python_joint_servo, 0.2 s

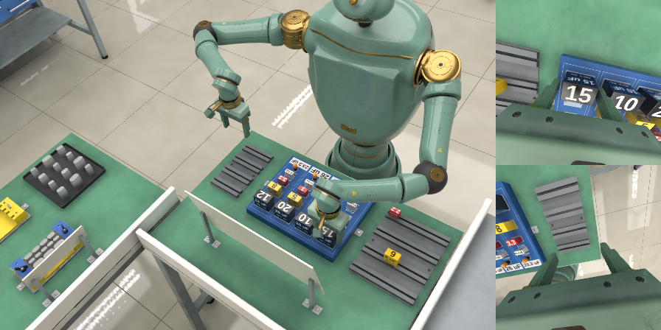R joints 91 69 -80 126 127 -115 98, 396 -296 165, 0 0 -100, -6 -100 0, 80. L joints 70 22 -61 81 105 -126 90, 549 138 69, -1 0 -100, -6 -100 0, 67. Torso joints 293. Base. Camera 1229 506 1333, -47 -44 -76, -57 81 -12
right.servo_j([1.581, 1.200, -1.395, 2.204, 2.215, -1.999, 1.717])
right.gripper.move(0.080)
left.servo_j([1.215, 0.389, -1.064, 1.418, 1.830, -2.204, 1.575])
left.gripper.move(0.067)
torso.move(0.293)
base.move(0.000, 0.000, 0.000)

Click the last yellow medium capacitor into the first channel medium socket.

right.servo_j([1.580, 1.200, -1.395, 2.204, 2.214, -1.998, 1.717])
left.servo_j([1.256, 0.401, -1.076, 1.437, 1.893, -2.237, 1.615])
